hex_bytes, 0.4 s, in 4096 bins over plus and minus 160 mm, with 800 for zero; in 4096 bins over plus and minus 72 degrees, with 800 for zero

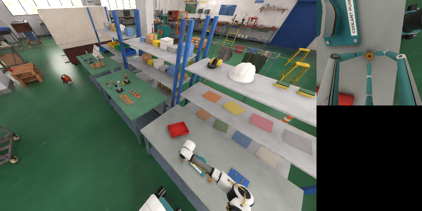R 237 1098 353, 0 100 0, -99 0 -14, 44, tips 0 -29 200, 24 14 199, -24 14 199. Base. Camera 1986, 0 71 71, 100 0 0

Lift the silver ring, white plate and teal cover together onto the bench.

8CC5924987F87F9B687C38007088018DC87D80172887E801800800800
